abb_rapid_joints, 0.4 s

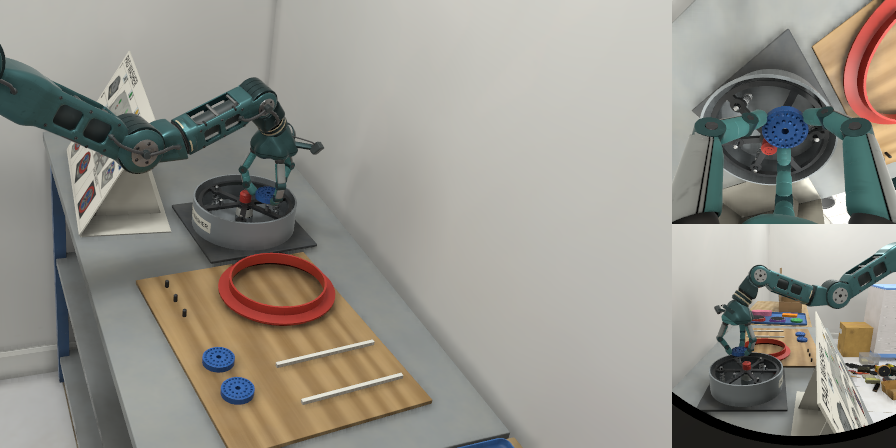R joints -15 50 60 11 -70 164, 666 176 116, 0 0 -100, -86 -51 -1, 49, tips 0 -31 152, 29 17 152, -29 17 152. Torso joints 673. Base. Camera 75 -1301 945, 40 78 -49, 91 -39 13
MoveAbsJ [-14.9,49.7,59.6,10.6,-70.3,164.4], vmax, fine, tool0;
g_MoveTo 49.0;
Set_thumb [0.0,-31.1,151.6];
Set_index [29.2,16.8,151.9];
Set_middle [-29.1,16.8,151.7];
Set_torso [672.6];
Set_base [0.0,0.0,0.0];

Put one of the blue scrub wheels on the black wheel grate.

MoveAbsJ [-15.0,49.5,56.3,11.1,-67.0,163.3], vmax, fine, tool0;
g_MoveTo 34.3;
Set_thumb [0.0,-16.4,146.2];
Set_index [9.3,5.5,143.4];
Set_middle [-10.1,5.4,143.5];
Set_base [0.1,0.0,0.0];
